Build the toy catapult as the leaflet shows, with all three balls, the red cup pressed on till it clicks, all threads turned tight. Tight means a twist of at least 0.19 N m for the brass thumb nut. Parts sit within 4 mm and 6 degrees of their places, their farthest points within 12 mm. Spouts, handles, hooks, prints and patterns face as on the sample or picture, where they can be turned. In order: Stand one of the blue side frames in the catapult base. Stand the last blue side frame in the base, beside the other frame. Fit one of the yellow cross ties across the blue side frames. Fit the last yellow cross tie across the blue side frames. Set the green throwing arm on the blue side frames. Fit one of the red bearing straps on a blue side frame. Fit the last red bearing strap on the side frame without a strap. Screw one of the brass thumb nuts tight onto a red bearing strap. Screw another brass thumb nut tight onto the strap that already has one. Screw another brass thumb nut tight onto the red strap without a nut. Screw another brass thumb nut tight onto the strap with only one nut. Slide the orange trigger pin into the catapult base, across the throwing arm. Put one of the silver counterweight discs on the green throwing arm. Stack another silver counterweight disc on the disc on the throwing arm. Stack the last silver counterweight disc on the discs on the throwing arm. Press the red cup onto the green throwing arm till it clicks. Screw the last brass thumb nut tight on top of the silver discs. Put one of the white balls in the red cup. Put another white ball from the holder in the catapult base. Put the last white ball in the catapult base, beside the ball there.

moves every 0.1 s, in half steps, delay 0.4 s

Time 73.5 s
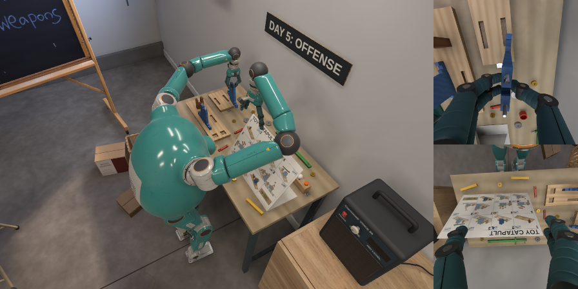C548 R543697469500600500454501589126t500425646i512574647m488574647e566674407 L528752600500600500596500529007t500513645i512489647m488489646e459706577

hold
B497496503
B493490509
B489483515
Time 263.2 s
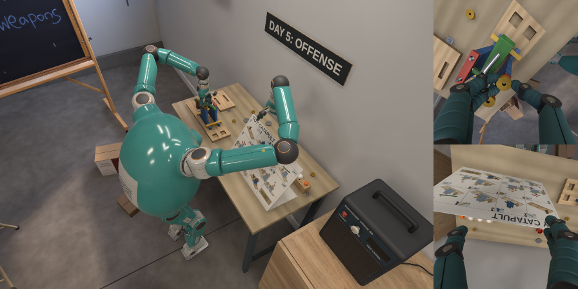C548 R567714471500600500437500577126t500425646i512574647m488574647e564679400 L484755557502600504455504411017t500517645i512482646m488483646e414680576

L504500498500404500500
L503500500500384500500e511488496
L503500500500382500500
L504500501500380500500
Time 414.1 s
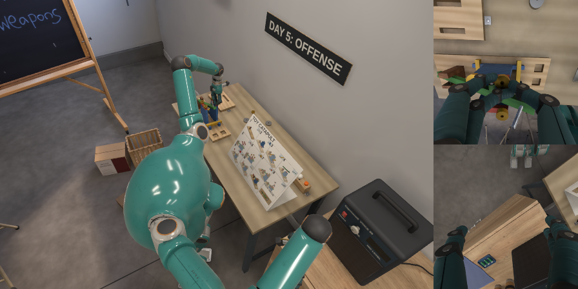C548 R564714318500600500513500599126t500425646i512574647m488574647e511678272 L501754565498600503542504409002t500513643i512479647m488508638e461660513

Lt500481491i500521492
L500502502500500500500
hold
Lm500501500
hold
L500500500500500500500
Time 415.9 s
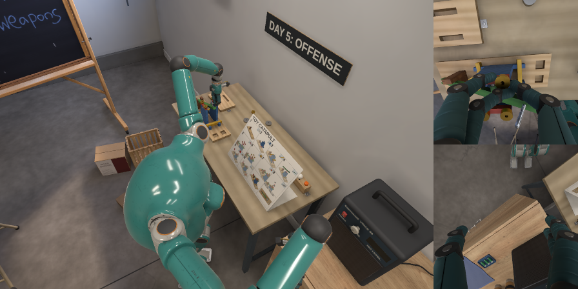C548 R564714318500600500513500599126t500425646i512574647m488574647e511678272 L501754565499600504536504407006t500515644i512477647m488508638e460660513

Lt500503501i500505500m500462510
Li500507499m500461509
hold
Li500502500m500501501
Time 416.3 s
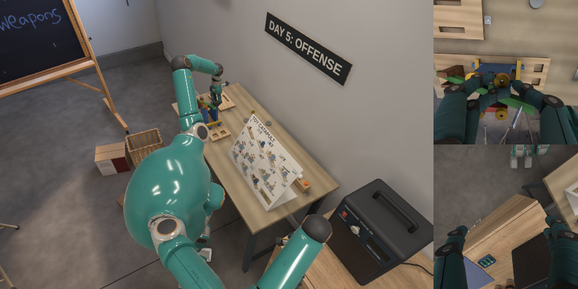C548 R564714318500600500513500599126t500425646i512574647m488574647e511678272 L501754565499600503545504411016t500520645i512474647m488500638e461659513

L502500504m500505501
L507500507m500507500
L507502505500500500500m500508500
Lm500508499
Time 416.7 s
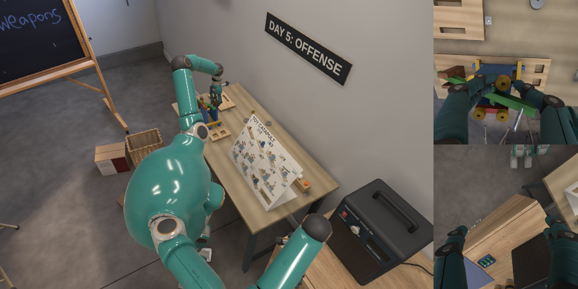C548 R564714319500600500513500599126t500425646i512574647m488574647e511678272 L501755565499600504546504411031t500522645i512479647m488468647e461659513

Lm500507499
Li500499500m500507498
Lt500495500i500505500m500509499
hold
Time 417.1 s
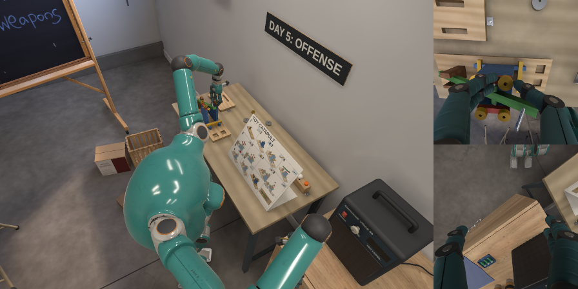C548 R564714319500600500513500599126t500425646i512574647m488574647e511678272 L502755567498600504546504411028t500522645i512480647m488474648e462660514

Lt500495500i500505500
Lt500499500i500502500m500504499
L504500500t500485494i500511496m500512495
Lt500473486i500521490m500522490
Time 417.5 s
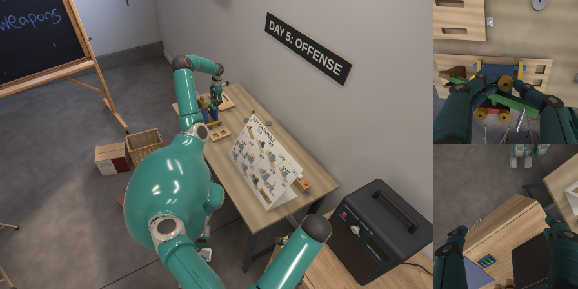C548 R564714319500600500513500599126t500425646i512574647m488574647e511678272 L502755567498600504546504411023t500520646i512481647m488479647e462660514

Lt500465479i500528486m500527487
Lt500467480m500525488
Li500528486m500526488
Lt500470483i500526488m500523490
L500498500500504500500t500476488i500522491m500519493
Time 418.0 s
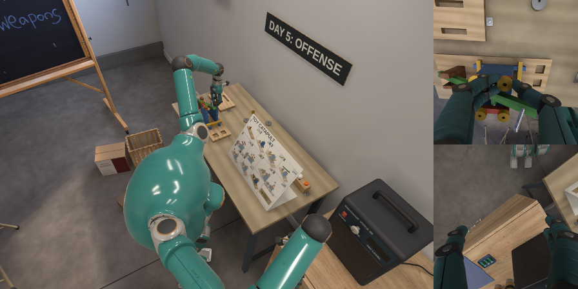C548 R564714319500600500513500599126t500425646i512574647m488574647e511678272 L502755566498600504546504411016t500517645i512484646m488484646e462660514

L500500498500518500500t500477488i500520491m500518493
L498500498500530500500i500521491
L498500498498536500500t500473486i500524489m500520491
L498500498498538500500t500470483i500527487m500523490
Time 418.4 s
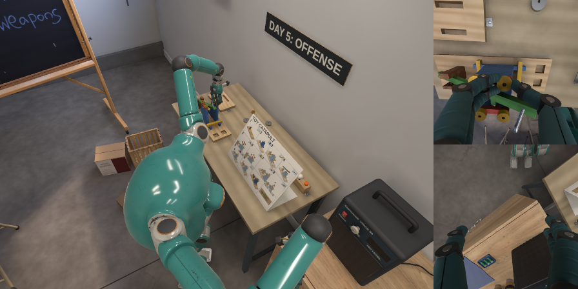C548 R564714319500600500513500599126t500425646i512574647m488574647e511678272 L502755567498600504545504411014t500516644i512484646m488485646e462660514

L498500498500538500500t500468480i500529485m500525488
L498500498500534500500t500468481
L498500500500520500500
L500500500500508500500i500528486
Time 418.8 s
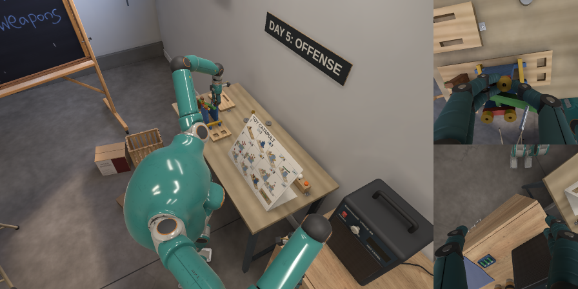C548 R564714319500600500513500599126t500425646i512574647m488574647e511678272 L502755566499600504525504403015t500516644i512484646m488485646e461661514

hold
hold
L496500498
L494502499
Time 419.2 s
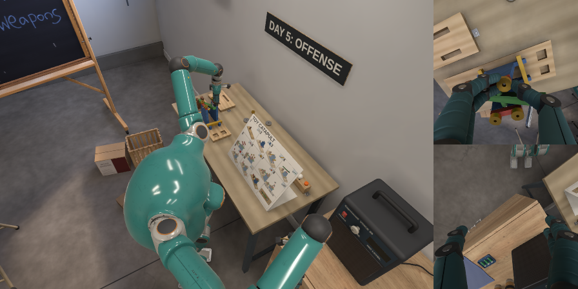C548 R564714319500600500513500599126t500425646i512574647m488574647e511678272 L501755566499600504507504400014t500516644i512484646m488485646e459661514

L494504497
L494506497
L492508497
L492508497
L496504498
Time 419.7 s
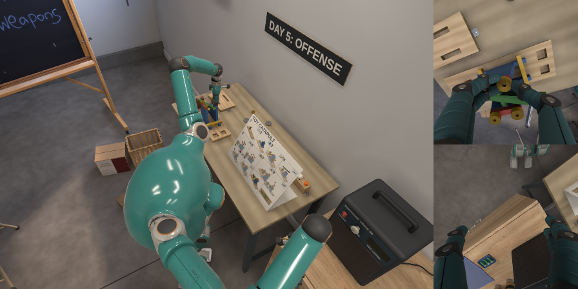C548 R564714319500600500513500599126t500425646i512574647m488574647e511678272 L501755566499600505507505400014t500516644i512485646m488485646e458661514

L498500500
L500500500
hold
hold
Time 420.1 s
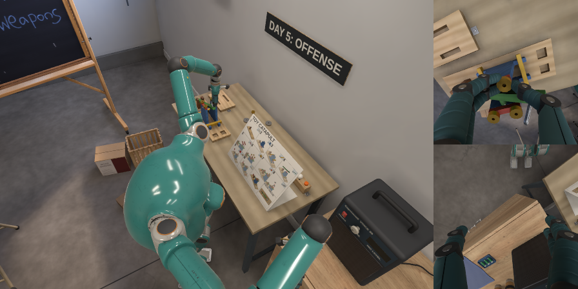C548 R564714318500600500513500599126t500425646i512574647m488574647e511678272 L499755565500600505507505400014t500516644i512485646m488485646e457661513

Lt500483492i500515494m500513495
L500498500t500501500i500501500m500501500
Lt500501500i500499500m500499500
L502494500t500501500i500498500m500498500
L502482498
L508470495500502500500
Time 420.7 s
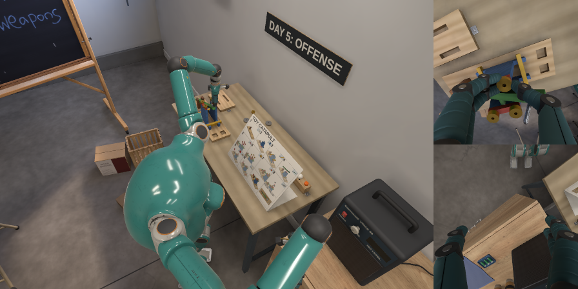C548 R564714319500600500513500599126t500425646i512574647m488574647e511678272 L499755565499600505506505400015t500517644i512485646m488484646e457661513

L528472483500506500500
L553484470498508500500t500501500i500499500m500499500
L578494459498512500500i500498500
L593500451498514500500t500502500
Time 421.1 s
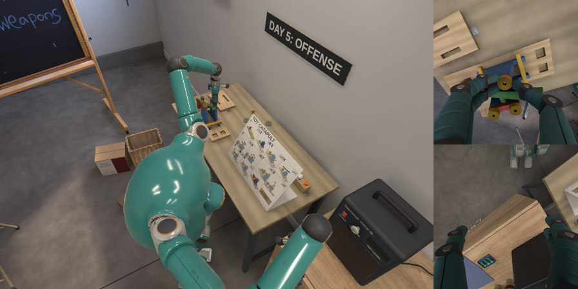C548 R564714319500600500513500599126t500425646i512574647m488574647e511678272 L500752565499600504506504400020t500519645i512482646m488482646e457660512

L597502449500514500500t500502500m500499500
L597502449500514500500t500501500
L599500449498514500500t500501501e547526525
L599500449498516500500e549532529
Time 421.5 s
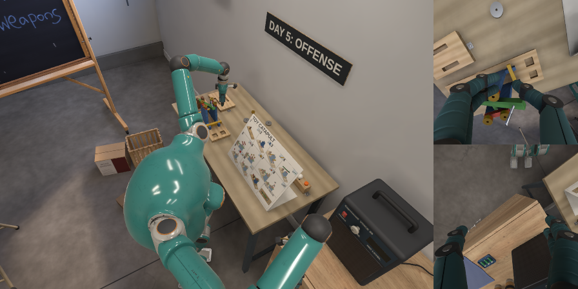C548 R564714319500600500513500599126t500425646i512574647m488574647e511678272 L513749558500600504498504400021t500519645i512481646m488481646e460659512

L599500451500516500500
L597500451500514500500
L597502449498514500500
L597500447498516500500
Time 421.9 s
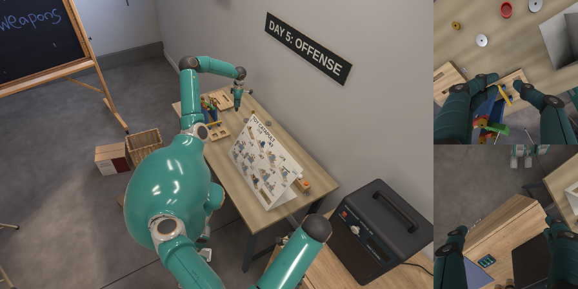C548 R564714319500600500513500599126t500425646i512574647m488574647e511678272 L535749546499600503488503401023t500521645i512481646m488480646e470662517

L597502445500516500500
L594504439500516498500
L589506432500516498500
L582508426500516500500
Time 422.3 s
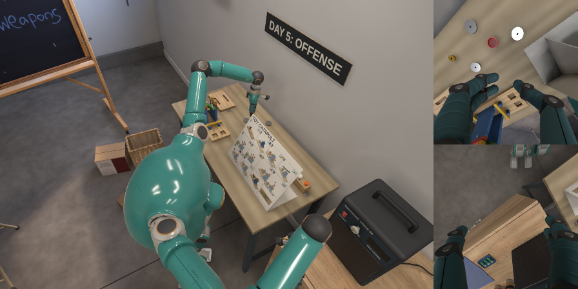C548 R564714319500600500513500599126t500425646i512574647m488574647e511678272 L556749535499600502476502403024t500521646i512481646m488480646e483671522

L576512419500516500500
L569514414500516500500
L560516407500516500500e573540472
L552518406500516498500
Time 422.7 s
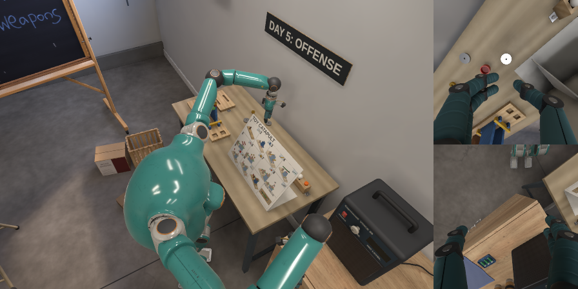C548 R564714319500600500513500599126t500425646i512574647m488574647e511678272 L576750522500600502465502406024t500521646i512481646m488480646e499686525

L548520402498514498500
L543518401498514500500
L541522399498516500500
L539522399500516500500
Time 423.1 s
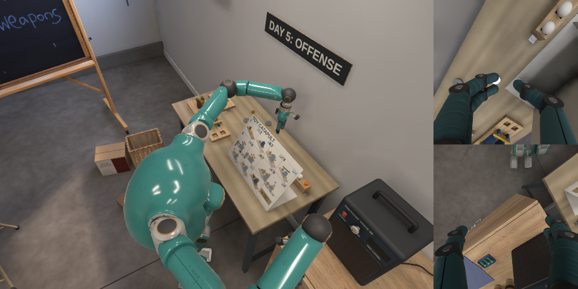C548 R564714319500600500513500599126t500425646i512574647m488574647e511678272 L590753502499600502454502411024t500521646i512481646m488480646e517698521

L539522401500514500500
L541520401498514498500
L541522397498514498500
L541522399500516500500
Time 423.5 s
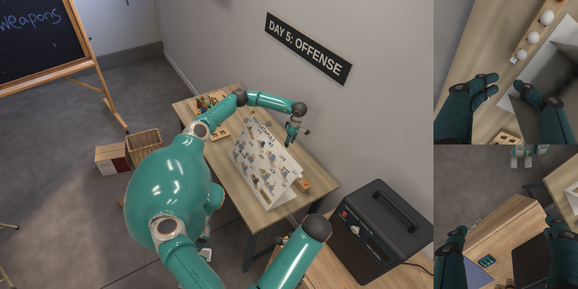C548 R564714319500600500513500599126t500425646i512574647m488574647e511679272 L600758480500600501444501417024t500521646i512481646m488480646e531705512

L541522399500516500500
L539522401498514498500
L536528411498512498500
L528532428500510500500
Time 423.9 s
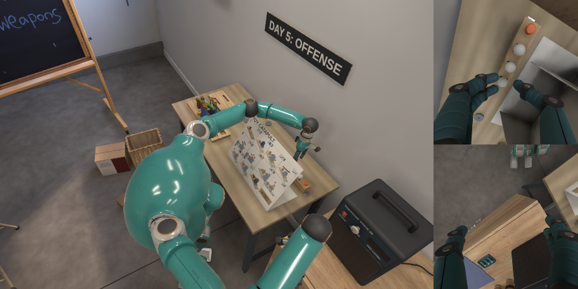C548 R564714319500600500513500599126t500425646i512574647m488574647e511679272 L609763458500600501435500424024t500521646i512481646m488480646e544711498

L517536458500506500500
L506534483
L500522498
L500508500500500498500
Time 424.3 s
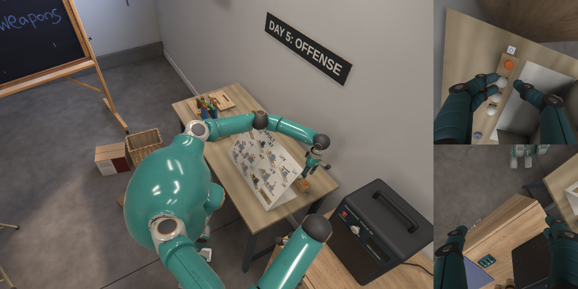C548 R564714319500600500513500599126t500425646i512574647m488574647e511679272 L617768438499600500428500431024t500521646i512481646m488480646e554714480

hold
hold
L498510504t500502500i500498500m500498500
L497522506
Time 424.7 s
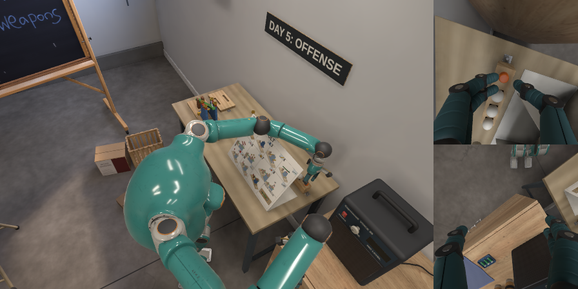C548 R564714319500600500513500599126t500425646i512574647m488574647e511679272 L619774434499600500427500432024t500521646i512481646m488480646e556717474

L496528504
L496530502m500499500
L498528500
L500522500
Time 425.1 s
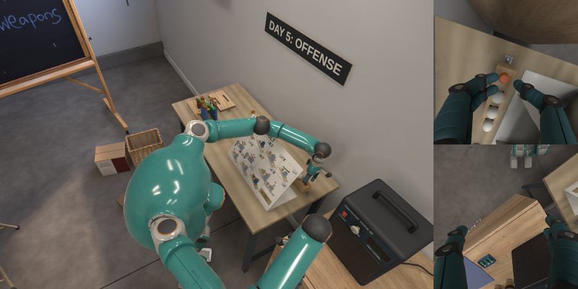C548 R564714319500600500513500599126t500425646i512574647m488574647e511679272 L619775435500600500427500432025t500522646i512480646m488480646e555717474

L500512500
hold
hold
Lt500495500i500504500m500504500
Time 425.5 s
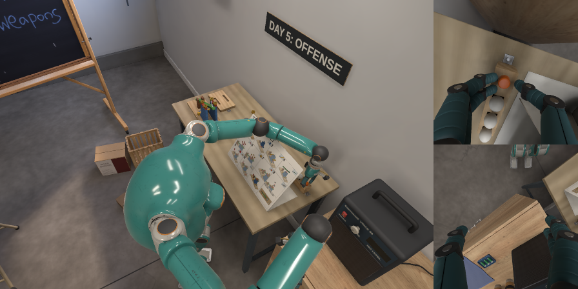C548 R564714319500600500513500599126t500425646i512574647m488574647e511679272 L618781435500600500427500432028t500523646i512479646m488478646e555720475

hold
Lt500495500i500504500m500504500
Lt500495500i500504500m500504500
Lt500500499i500504500m500504500
Lt500500499i500504500m500504500
